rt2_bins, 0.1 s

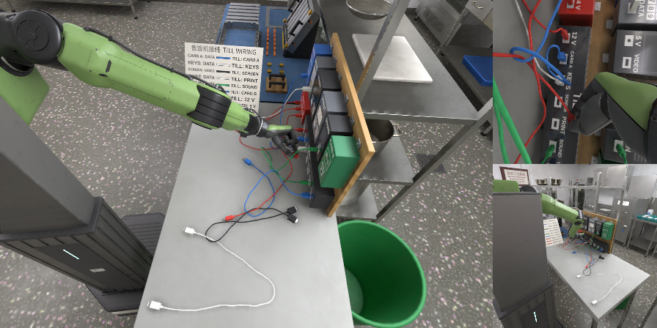R 92 -761 919, -69 -49 -53, 52 -85 10, 1, tips 10 34 125, 16 55 126, 6 45 63, -10 43 55. Base. Camera -481 -505 1628, 60 -9 -79, -11 -99 2

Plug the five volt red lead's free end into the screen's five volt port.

0 128 128 128 128 128 128 255 128 126 129 127 130 129 128 128 128 128 128 128 128 128 128
